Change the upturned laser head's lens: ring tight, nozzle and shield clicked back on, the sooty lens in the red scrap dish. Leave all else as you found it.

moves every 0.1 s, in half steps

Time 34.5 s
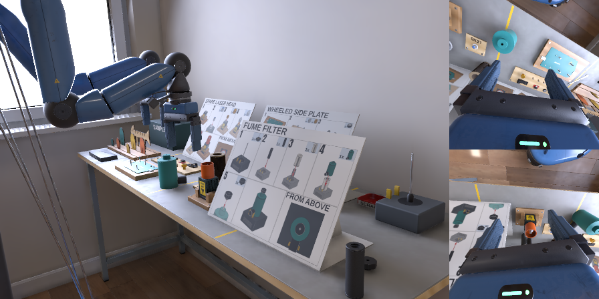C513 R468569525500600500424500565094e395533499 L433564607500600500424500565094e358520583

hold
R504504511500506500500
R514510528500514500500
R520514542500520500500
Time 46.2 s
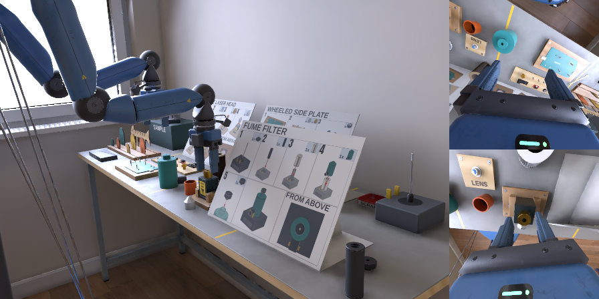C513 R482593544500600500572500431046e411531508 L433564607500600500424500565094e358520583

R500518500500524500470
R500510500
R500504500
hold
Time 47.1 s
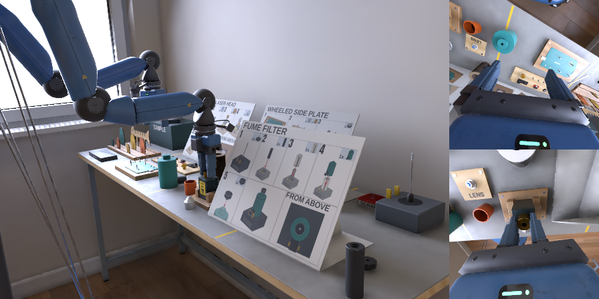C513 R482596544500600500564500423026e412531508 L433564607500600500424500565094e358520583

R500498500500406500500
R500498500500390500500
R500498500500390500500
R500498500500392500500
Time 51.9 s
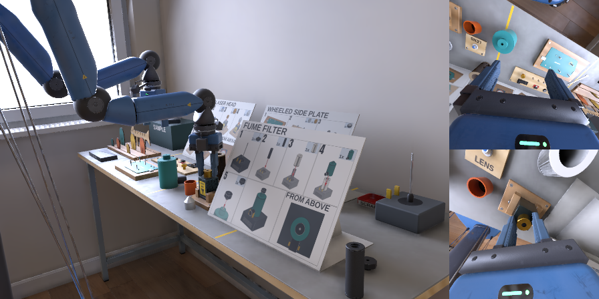C513 R483596544500600500593500463034e412531508 L433564607500600500424500565094e358520583

R500498500500602500481
R500498500500564500500
hold
hold
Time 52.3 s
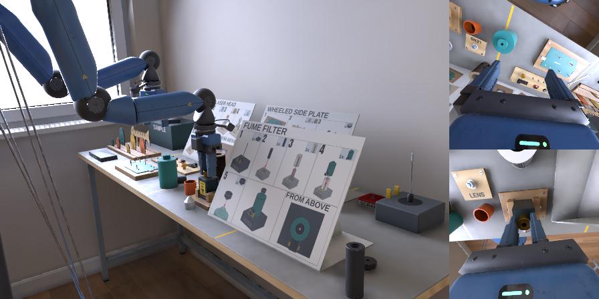C513 R483596545500600500565500424027e412531508 L433564607500600500424500565094e358520583

R498500500500500500500
hold
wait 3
R498500500500454500500
R498500500500408500500
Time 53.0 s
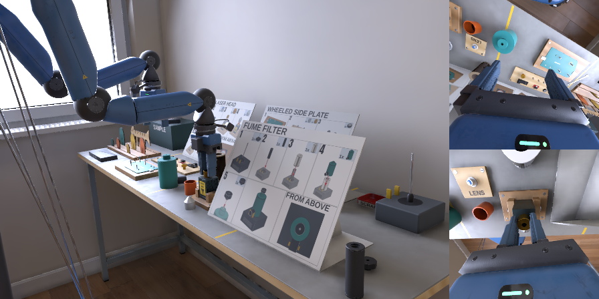C513 R483596545500600500568500426026e412531508 L433564607500600500424500565094e358520583

R498500498500390500500
R500500498500390500500
R500500498500390500500
R500500498500390500500
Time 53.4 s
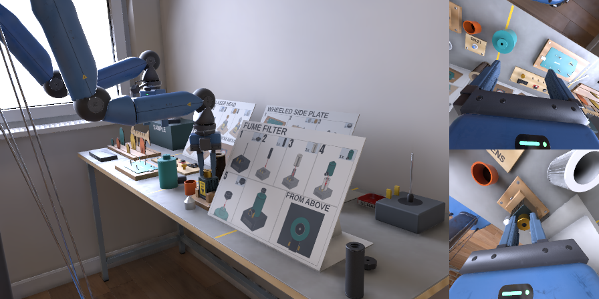C513 R482596545500600500600500510026e412531508 L433564607500600500424500565094e358520583

R500500498500390500500
R500500498500390500500
R502500498500392500500
R502500498500392500500
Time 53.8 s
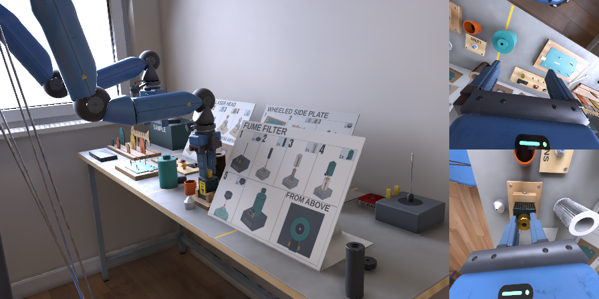C513 R482596544500600500560500580026e411531508 L433564607500600500424500565094e358520583

R502500498500390500500
R502500500500388500500
R502500500500388500500
R502500500500390500500
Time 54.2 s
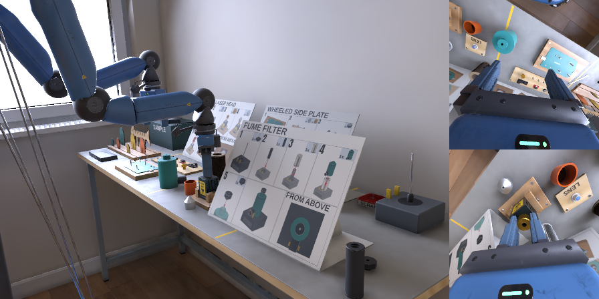C513 R482596544500600500481500598026e411531508 L433564607500600500424500565094e358520583

R502500500500392500500
R502500500500390500500
R502500500500390500500
R502500502500390500500
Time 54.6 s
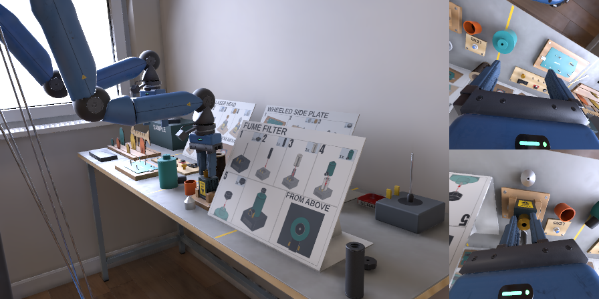C513 R482596544500600500415500552026e411531508 L433564607500600500424500565094e358520583

R502500502500390500500
R502500502500390500500
R502500502500390500500
R500500502500398500510
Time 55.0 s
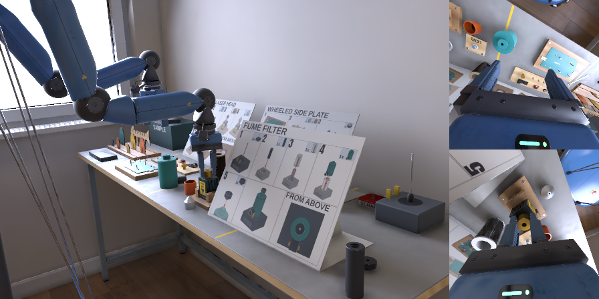C513 R483596544500600500404500472026e412531508 L433564607500600500424500565094e358520583

R500500502500436500509
hold
hold
R500500502500500500500
